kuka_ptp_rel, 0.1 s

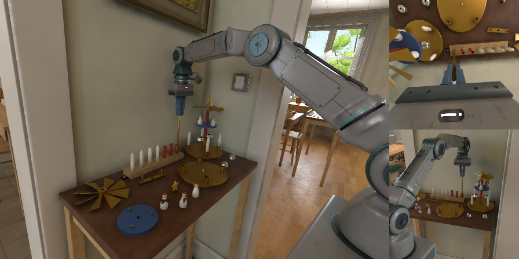R joints 1 51 1 49 -1 80 -11, 731 -14 208, 0 0 -100, -18 98 0, 7. Torso joints 536. Base. Camera 103 500 369, 69 -67 -27, -67 -73 9

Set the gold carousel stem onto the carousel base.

PTP_REL {A1 0.48, A2 -0.73, A3 1.27, A4 -0.96, A5 -0.83, A6 1.40, A7 -6.17}
GRIP(0.0)
